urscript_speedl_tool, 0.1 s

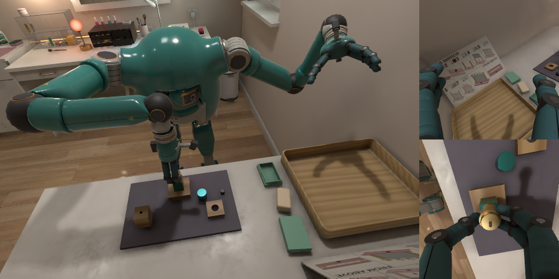R -135 513 414, 2 100 -6, 2 -6 -100, 20, tips 0 -19 145, 12 19 147, -12 17 146. L 338 271 544, -24 22 -94, -86 40 31, 126, tips 0 75 145, 12 -74 147, -12 -74 147. Base. Camera 604, -4 67 74, 100 6 0

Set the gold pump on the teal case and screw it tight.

speedl(in_tool([0.005, 0.005, 0.002, -0.01, -0.06, 2.04]), a=5) # right
rq_move(245) # right
set_thumb([0.000, 0.000, 0.000]) # right
set_index([0.000, 0.000, 0.000]) # right
set_middle([0.000, 0.000, 0.000]) # right
speedl(in_tool([0.000, 0.000, 0.000, 0.00, 0.00, 0.00]), a=5) # left
rq_move(0) # left
set_thumb([0.000, 0.000, 0.000]) # left
set_index([0.000, 0.000, 0.000]) # left
set_middle([0.000, 0.000, 0.000]) # left
set_base([0.000, 0.000, 0.00])
